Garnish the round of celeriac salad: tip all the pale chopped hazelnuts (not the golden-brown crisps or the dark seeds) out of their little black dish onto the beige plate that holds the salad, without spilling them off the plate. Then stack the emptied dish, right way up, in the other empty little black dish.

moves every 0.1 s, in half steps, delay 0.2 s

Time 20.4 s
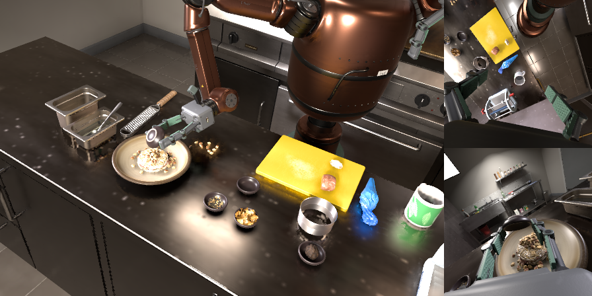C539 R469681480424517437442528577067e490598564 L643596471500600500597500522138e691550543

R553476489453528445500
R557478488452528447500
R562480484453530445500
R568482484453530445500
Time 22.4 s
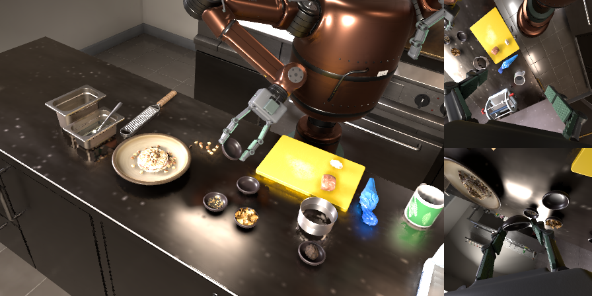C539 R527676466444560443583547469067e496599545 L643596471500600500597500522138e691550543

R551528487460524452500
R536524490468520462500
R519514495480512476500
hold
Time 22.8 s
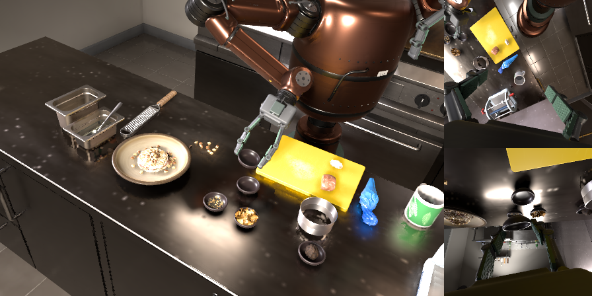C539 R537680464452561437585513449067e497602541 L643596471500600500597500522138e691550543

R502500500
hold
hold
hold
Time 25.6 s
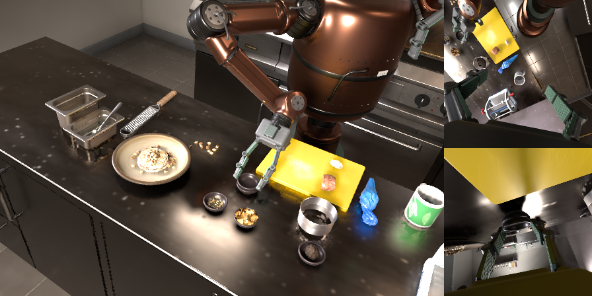C539 R538698459455560434583500444070e499611534 L643596471500600500597500522138e691550543

hold
hold
R502492502
R503480505
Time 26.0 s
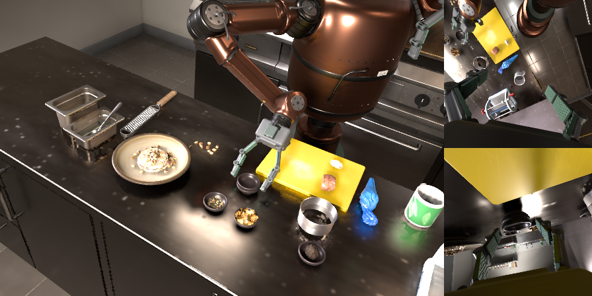C539 R538698459455560434583500444090e499611534 L643596471500600500597500522138e691550543

R508460512
R511438518
R513436519
R508456512e493492517
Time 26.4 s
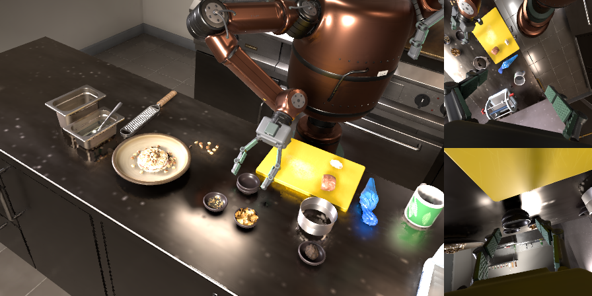C539 R538694460455560434583500444090e498608537 L643596471500600500597500522138e691550543

Re492512511
Re490530510
Re490532510
Re490530510
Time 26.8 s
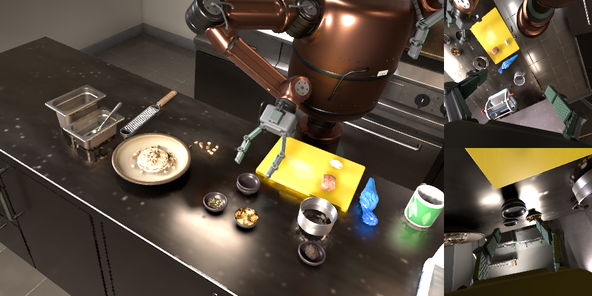C539 R540687462455560434583500444090e497609540 L643596471500600500597500522138e691550543

Re492534511
Re490534512
Re494538511
Re494538511
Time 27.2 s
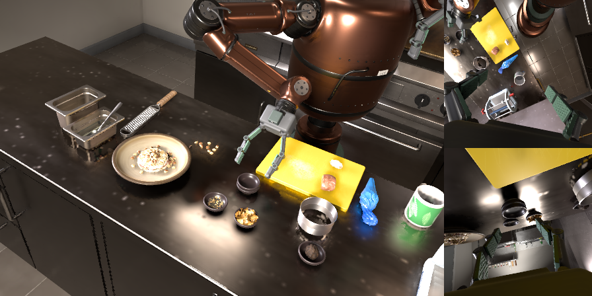C539 R540687462455560434583500444090e495613541 L643596471500600500597500522138e691549543

Re492540511
Re491548515
Re491558519
R500500500e493554517
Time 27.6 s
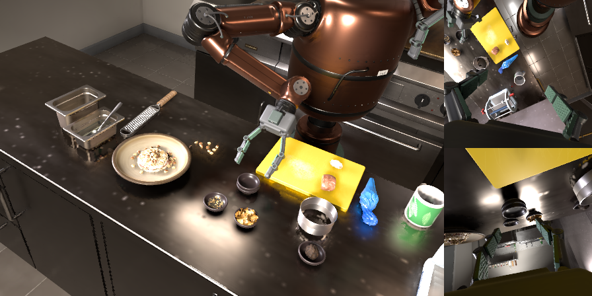C539 R540687462455560434583500444090e494618543 L643596471500600500598500522138e691550543

Re495560517
Re497564518
Re498572520
Re502578521
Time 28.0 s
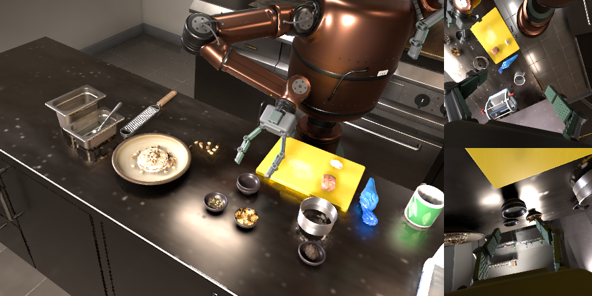C539 R540687462455561434583500444090e493628546 L643596471500600500597500522138e691550543

Re506586521
Re510592524
Re516596525
Re522602526
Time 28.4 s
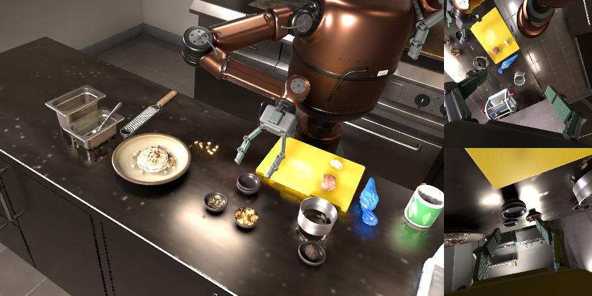C539 R540687462455561434583500444090e493640550 L643596471500600500597500522138e691550543

Re530604524
Re537604523
Re543604522
Re549602521
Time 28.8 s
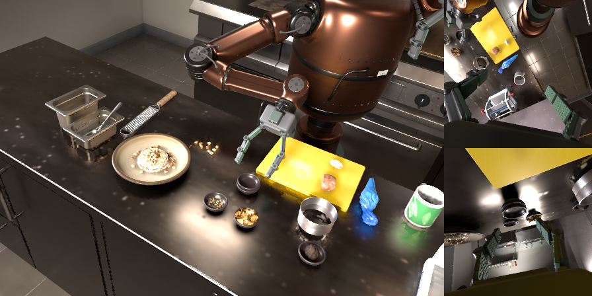C539 R540687462456561434583500444090e497662555 L643596471500600500597500522138e691550543

Re557600520
Re564596519
Re568592518
Re574588515
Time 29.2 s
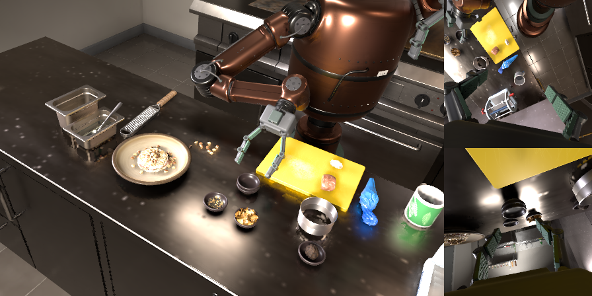C539 R540687462456561434583500444090e506679559 L643596471500600500597500522138e691550543

Re579584514 L502500500
Re583578513
R502498500500500502530e588572509
R498500502
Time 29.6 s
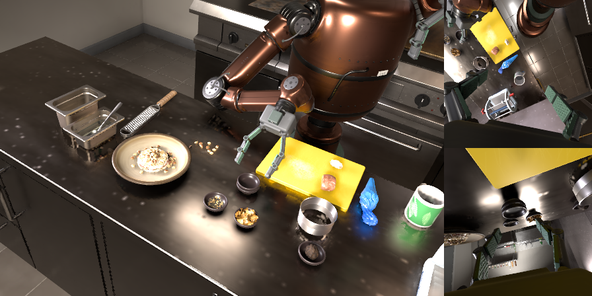C539 R539686462455560434583500444090e517691561 L643596471500600500597500522138e691550543

hold
hold
R498500500
hold
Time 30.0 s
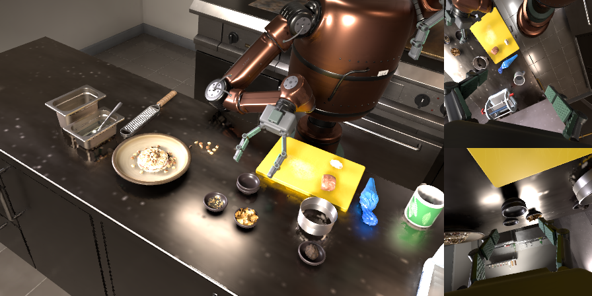C539 R539687462455560434583500444110e516691561 L643597471500600500597500522138e691550543

R500498500e508504501 L500498502
R502486500e532516504 L500488502e522510479
R502470500e560522506 L499470504e535514463
R508458501e582522506 L502452502e537516454
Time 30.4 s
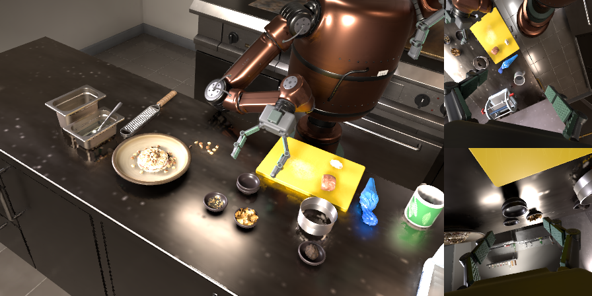C539 R539686462455560434583501444120e517691561 L643596471500600500597500522138e691550543

R498500500502500502500 L502500498e485484516
R498496500500500500500
hold
R498496500
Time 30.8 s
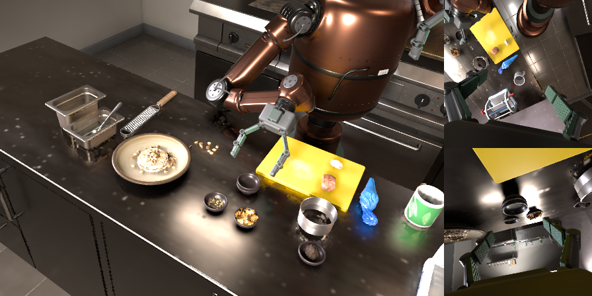C539 R538685462454559434583501444120e517691562 L643597470500600501598500522138e696556537

hold
Re486488500
Re462462495
Re439434491
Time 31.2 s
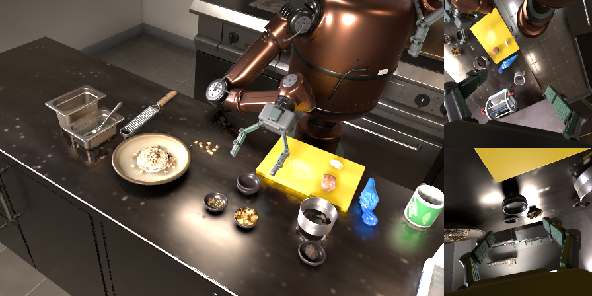C539 R538685462455559434583501444120e517691561 L643596471500600500597500522138e692550543

Re429416488
R502500500e432408484
Re438404483 L502500500
Re442402482
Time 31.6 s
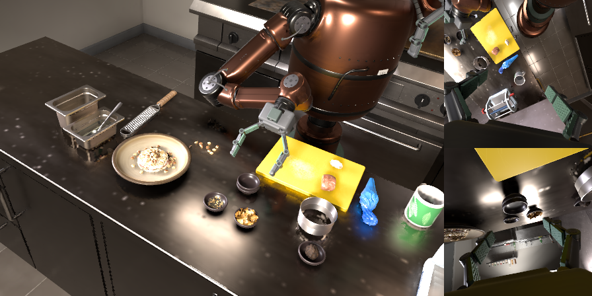C539 R538685462454559434583501444120e506678559 L642595471500600500597500522138e692550543

Re449400481
Re455398480
Re463398479
Re469396478
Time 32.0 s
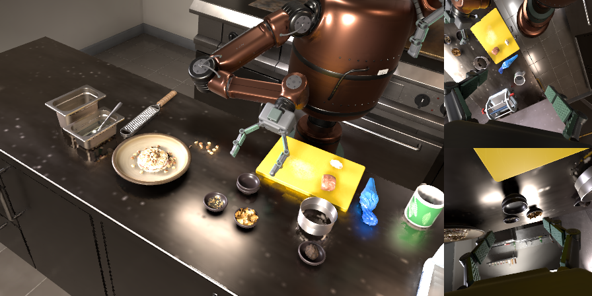C539 R538685462454559434583501444120e497661556 L642596471500600500597500522138e692550543

Re476398477
Re483420483
hold
hold
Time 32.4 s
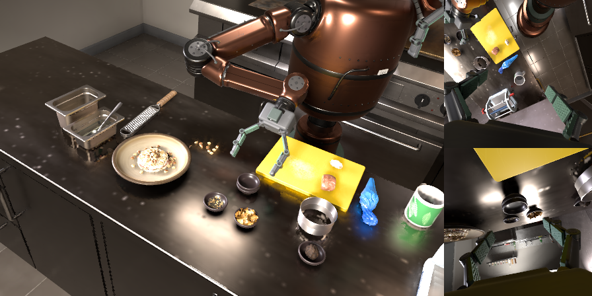C539 R538685462454559433583501444120e494648553 L642595471500600500597500522138e692550543

hold
hold
hold
R501478492
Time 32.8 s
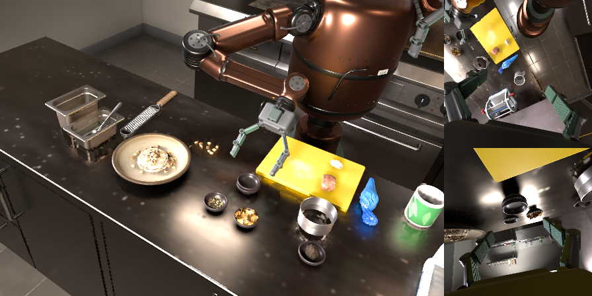C539 R538685462455559434583501444120e492643551 L642595471500600500597500522138e692550543

R505454481
R508426467
R511416461e511474463
R508418465e513472464
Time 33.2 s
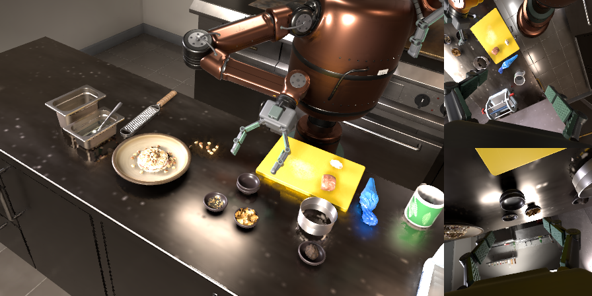C539 R539679459455559434583501444120e493641549 L642595471500600500597500522138e692550543

R507434471e509476471
R505460485
R503482492
hold
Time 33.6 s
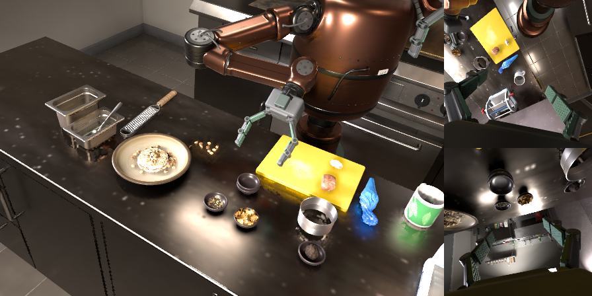C539 R540667453455560434583501444120e495637544 L642595471500600500597500522138e692550543

hold
hold
hold
hold
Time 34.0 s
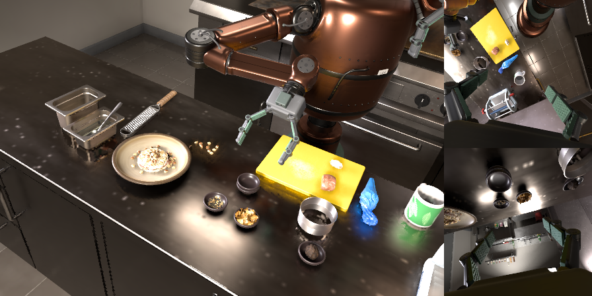C539 R540666453455559434583501444120e495637543 L642596471500600500597500522138e692550543

hold
hold
hold
hold
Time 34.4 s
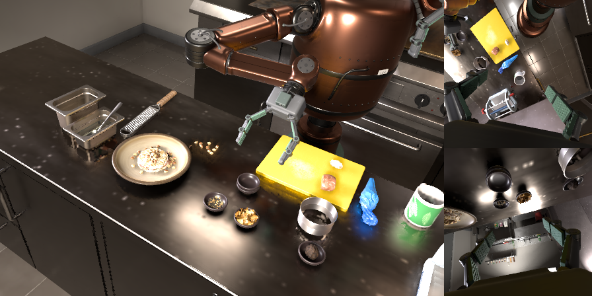C539 R540666453455559434583501444120e495637543 L642595471500600500597500522138e692550543

done
